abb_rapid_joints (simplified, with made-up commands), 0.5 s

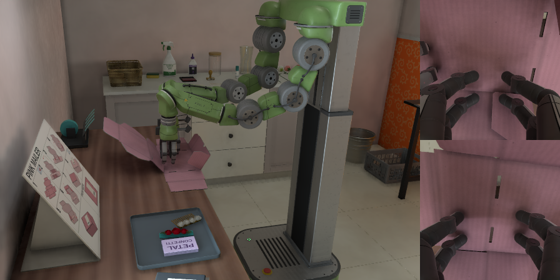R joints -14 4 56 43 46 -127 -38, 551 -80 818, 1 1 -100, -12 99 1, 71, tips 19 -43 147, 18 44 147, -18 44 147, -18 -43 146. L joints -14 18 36 54 52 -133 -28, 582 61 833, 3 -6 -100, 2 100 -6, 30, tips 19 23 147, 18 -23 146, -18 -23 146, -18 21 146. Torso joints 672. Base. Camera 783 1513 1475, -23 -90 -36, -97 24 2
T_ROB_R: MoveAbsJ [-13.7,4.0,56.1,42.6,45.6,-127.1,-37.8], v10, fine, tool0;
T_ROB_R: g_MoveTo 70.7;
T_ROB_R: Set_thumb [18.7,-43.1,146.6];
T_ROB_R: Set_index [18.4,43.6,146.7];
T_ROB_R: Set_middle [-18.4,44.2,146.7];
T_ROB_R: Set_ring [-18.4,-42.9,146.3];
T_ROB_L: MoveAbsJ [-14.0,17.5,35.9,54.0,51.6,-132.6,-27.7], v10, fine, tool0;
T_ROB_L: g_MoveTo 30.2;
T_ROB_L: Set_thumb [18.5,23.0,146.7];
T_ROB_L: Set_index [18.4,-23.3,146.5];
T_ROB_L: Set_middle [-18.4,-23.2,146.4];
T_ROB_L: Set_ring [-18.4,21.4,146.3];
Set_torso [672.0];
Set_base [0.0,0.0,0.0];

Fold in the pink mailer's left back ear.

T_ROB_R: MoveAbsJ [-13.9,3.8,54.4,42.6,44.2,-125.8,-38.7], v20, fine, tool0;
T_ROB_R: g_MoveTo 71.8;
T_ROB_R: Set_thumb [18.8,-44.1,146.6];
T_ROB_R: Set_index [18.4,43.7,148.4];
T_ROB_R: Set_middle [-18.4,44.5,146.7];
T_ROB_R: Set_ring [-18.4,-51.4,147.4];
T_ROB_L: MoveAbsJ [-13.7,17.0,36.4,54.4,51.8,-132.9,-27.9], v10, fine, tool0;
T_ROB_L: g_MoveTo 30.6;
T_ROB_L: Set_thumb [18.5,23.3,146.7];
T_ROB_L: Set_index [18.4,-23.6,146.9];
T_ROB_L: Set_middle [-18.4,-23.1,147.2];
T_ROB_L: Set_ring [-18.4,20.5,146.1];
Set_torso [671.1];
